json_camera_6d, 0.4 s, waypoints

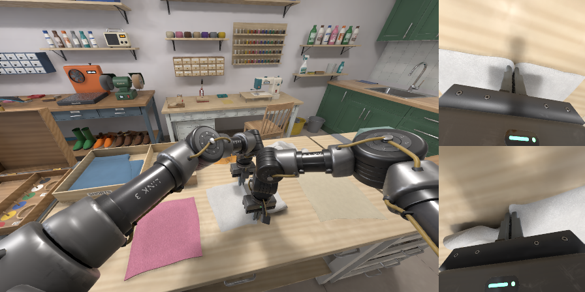R 146 286 594, 0 82 57, -98 10 -15, 2. L 110 187 737, 0 82 57, 98 -10 15, 3. Base. Camera 1448, 0 -82 -57
{"right": {"position": [0.146, 0.286, 0.594], "rotation": [0.180, 0.563, -0.807, -0.984, 0.103, -0.147], "gripper": 0.002}, "left": {"position": [0.110, 0.187, 0.737], "rotation": [-0.178, -0.560, 0.809, 0.984, -0.101, 0.147], "gripper": 0.003}, "base": [0.000, 0.000, 0.000]}

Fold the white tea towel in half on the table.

{"right": {"position": [0.147, 0.288, 0.596], "rotation": [0.184, 0.558, -0.809, -0.983, 0.106, -0.151], "gripper": 0.017}, "left": {"position": [0.109, 0.188, 0.739], "rotation": [-0.177, -0.566, 0.805, 0.984, -0.102, 0.145], "gripper": 0.018}, "base": [0.000, 0.000, 0.000]}
